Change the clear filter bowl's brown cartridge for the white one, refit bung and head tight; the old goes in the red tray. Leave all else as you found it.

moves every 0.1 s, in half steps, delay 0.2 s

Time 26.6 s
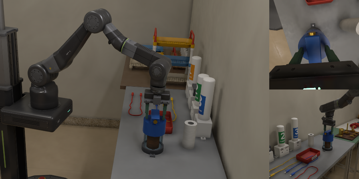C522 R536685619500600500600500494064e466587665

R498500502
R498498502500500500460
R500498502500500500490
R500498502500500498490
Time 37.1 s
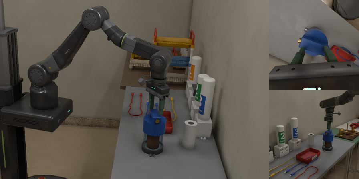C522 R536676619500600500452500588058e463584667

R498498500500606500500
R498498500500606498500
R498498502500606498500
R498498502500606500500
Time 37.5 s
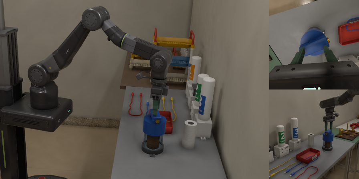C522 R536676618500600500531500595058e464585666

R498498502500606500500
R498502502500602500500
R498522502500578500500
R498542502500548500500
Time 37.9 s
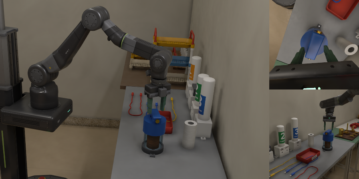C522 R536676619500600500590500543058e464585666

R500538502500524498500
R498520502500510498500
R498506500
hold
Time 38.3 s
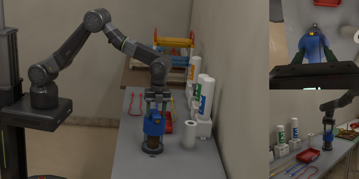C522 R536683619500600500599500512058e465586666

R498500502500500500500
R498500502500500500460
R498498502500500500460
R498498502500500500460
